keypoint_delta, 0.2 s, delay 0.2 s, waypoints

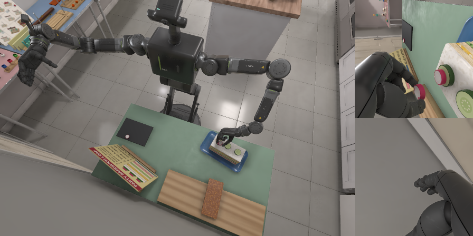R -560 519 445, 66 17 -73, -73 -5 -68, 96, tips 15 -12 123, 21 106 124, 4 106 125, -13 107 122, -28 104 102. L 240 985 290, -43 70 -57, 80 -1 -61, 11, tips 15 -28 124, 15 -66 125, 6 -43 72, -10 -40 64, -21 -39 58. Base. Camera 1993, -2 91 42, 100 2 0

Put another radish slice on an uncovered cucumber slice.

R500500500501500500500500500 L588511466503502502519502486t500497499i500502499m500500500r500500501l500500500 B500500500
